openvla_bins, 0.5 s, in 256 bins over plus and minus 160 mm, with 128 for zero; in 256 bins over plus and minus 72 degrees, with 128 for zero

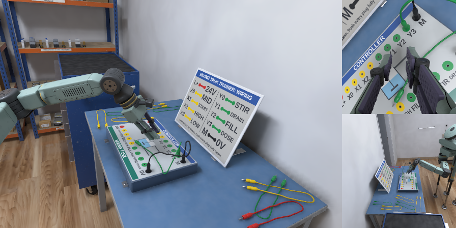R -65 69 824, 51 72 47, -28 66 -70, 25. Base. Camera 560, 6 -90 -43

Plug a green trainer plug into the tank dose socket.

100 120 145 133 132 191 53 128 128 128
